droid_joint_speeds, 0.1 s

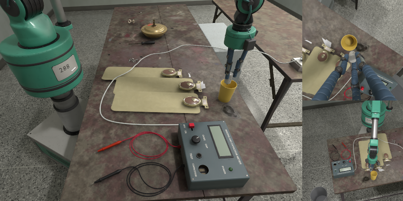R joints -14 46 16 60 0 55 90, 935 231 181, 5 1 -100, 97 25 5, 26. Torso joints 146. Camera 963 -513 663, -36 63 -69, 88 48 -3

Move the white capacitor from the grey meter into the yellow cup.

[-0.10, 0.00, 0.01, -0.01, -0.02, -0.03, 0.05, 0.88, 0.000]
